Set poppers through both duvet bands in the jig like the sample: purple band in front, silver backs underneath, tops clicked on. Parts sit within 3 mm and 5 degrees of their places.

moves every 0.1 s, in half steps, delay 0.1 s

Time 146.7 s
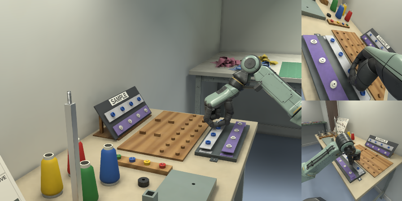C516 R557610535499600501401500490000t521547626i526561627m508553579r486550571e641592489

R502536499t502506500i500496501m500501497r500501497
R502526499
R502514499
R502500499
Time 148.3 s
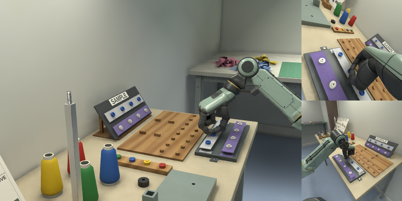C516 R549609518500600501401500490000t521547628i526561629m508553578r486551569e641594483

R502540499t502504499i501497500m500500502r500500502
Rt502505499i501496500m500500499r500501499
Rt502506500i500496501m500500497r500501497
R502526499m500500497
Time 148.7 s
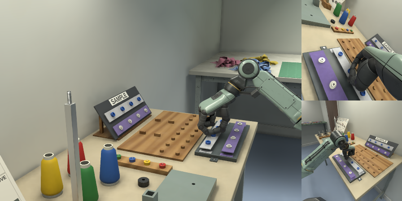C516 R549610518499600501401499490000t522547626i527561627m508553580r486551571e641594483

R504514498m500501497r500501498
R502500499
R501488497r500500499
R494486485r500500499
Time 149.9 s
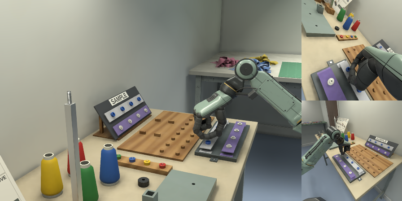C516 R543608502501600501401501490000t521547628i526561630m508554576r486552567e639594479

R499524498t501501499i500500499m500499504r500499503
R502532499t501503498i500498499r500498504
R500540500t502505498i501496499m500500501r500500501
R500540500t502506499i500496500m500501498r500501499
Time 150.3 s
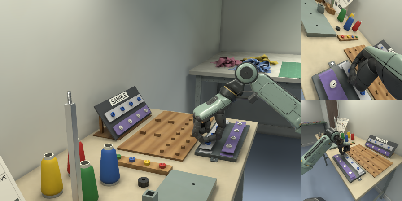C516 R542610501499600500401499490000t521547627i526561628m508553579r486550570e640594478

R502536499m500501497r500501497
R502526499
R501514502
R501500502
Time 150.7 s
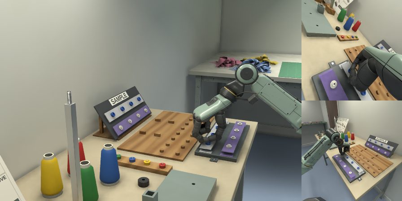C516 R542610501499600500401499489000t520546626i526560627m508554577r486551568e640594478

R500486500
R500486500m500500499r500501499
Ri501496498
hold
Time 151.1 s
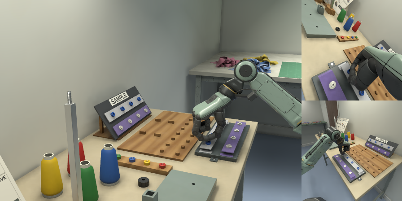C516 R542608501501600500401501489000t521547628i525561629m508554576r486551568e639594479

hold
R503488505
R511476512
R526476527
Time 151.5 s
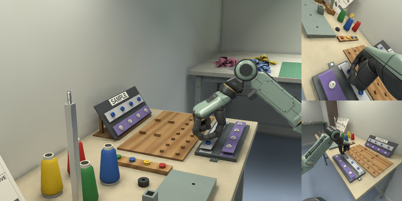C516 R542607501500600500401500489000t521547628i526561630m508554576r486552567e639594479

R537486541t501502500i499499500m500500499
R549494558t501501500i499500500m500499502r500499502
R558500567i500501500m500499504r500498504
R563500573500500500500t501501499i500500499m500499505r500498504
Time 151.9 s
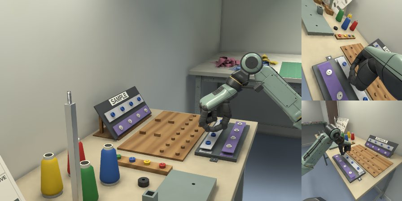C516 R550603510500600500401500489000t521547629i525562630m508554576r486552568e640594481

R564500575m500500504r500499503
R565502577
R564502575r500500501
R560500572m500500501r500500501
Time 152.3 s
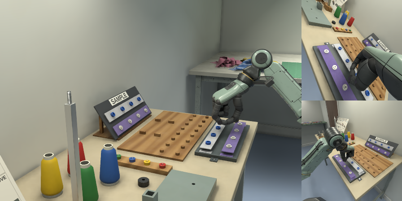C516 R564603526499600500401499489000t521547628i525562630m508553581r486550572e645594485

R557500565
R548500556
R538502546
R527502531
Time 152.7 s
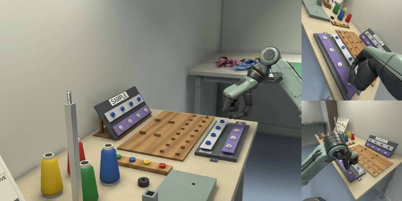C516 R578603542499600500401499489000t521547628i525562630m508553582r486550573e647593491

R517500520
R508500511i500498500
R502500504
hold
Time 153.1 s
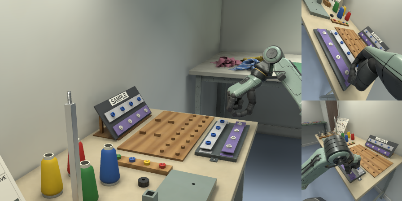C516 R581603546500600500401500489000t521547628i525562630m508553582r486550573e647593492

hold
hold
R500490500i500499499
R498478501500502500500t501497500i500505500m500500502r500499502
R495466503500512500500t501489501i498514501m500500503r500499505
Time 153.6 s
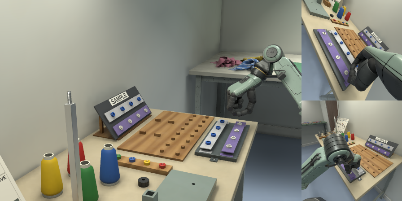C516 R581602546500600500401500490000t521546628i525562630m508553582r486550573e647593493

R490460503500520500500t501485501i498519501m499502504r500499506
R487462505500526500500t500487502i498515500m499500506r500499505
R484468508500530500500t500493501
R482472509498532501500t500497500r500500501
